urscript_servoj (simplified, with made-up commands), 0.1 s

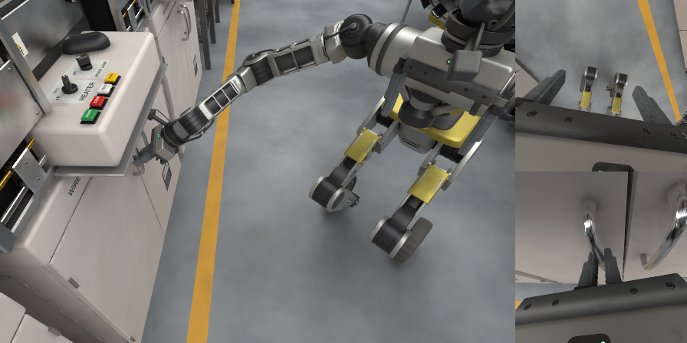R joints 46 51 -47 72 -164 54 -116, 627 -503 588, 67 -47 -57, -57 -82 0, 12. L joints 133 24 -95 80 128 -108 61, 403 94 940, 0 0 -100, 0 -100 0, 110. Torso joints 106. Camera 834 166 1225, -49 -46 -74, -71 71 2
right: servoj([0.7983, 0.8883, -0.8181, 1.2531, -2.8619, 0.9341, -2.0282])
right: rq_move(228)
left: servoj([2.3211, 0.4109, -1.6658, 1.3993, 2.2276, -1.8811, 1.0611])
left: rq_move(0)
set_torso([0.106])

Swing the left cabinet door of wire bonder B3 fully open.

right: servoj([0.8227, 0.9402, -0.9285, 1.3531, -2.8621, 0.9851, -1.9100])
right: rq_move(254)
left: servoj([2.3210, 0.4128, -1.6658, 1.4035, 2.2274, -1.8793, 1.0627])
